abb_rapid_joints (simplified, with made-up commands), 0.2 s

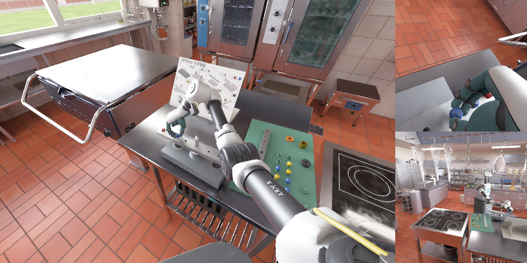R joints 55 6 46 -142 97 108, 594 -94 109, -10 -3 -100, 26 96 -5, 9, tips 15 36 124, 23 60 125, 6 58 125, -10 43 55, -22 42 51. Torso joints 435. Base. Head -17 44. Camera 72 -27 622, 69 -21 -69, -29 -96 0
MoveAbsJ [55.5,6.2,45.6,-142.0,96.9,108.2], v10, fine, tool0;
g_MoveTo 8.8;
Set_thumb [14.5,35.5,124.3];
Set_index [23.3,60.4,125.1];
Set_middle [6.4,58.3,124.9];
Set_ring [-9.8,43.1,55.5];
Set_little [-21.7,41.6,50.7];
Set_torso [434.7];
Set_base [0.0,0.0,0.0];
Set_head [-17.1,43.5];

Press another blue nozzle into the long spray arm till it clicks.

MoveAbsJ [55.0,6.3,44.3,-142.3,95.7,107.1], v50, fine, tool0;
g_MoveTo 0.0;
Set_thumb [16.3,56.7,116.3];
Set_index [21.1,47.6,120.3];
Set_middle [6.0,49.1,121.0];
Set_ring [-10.0,42.9,55.6];
Set_little [-21.0,40.8,51.4];
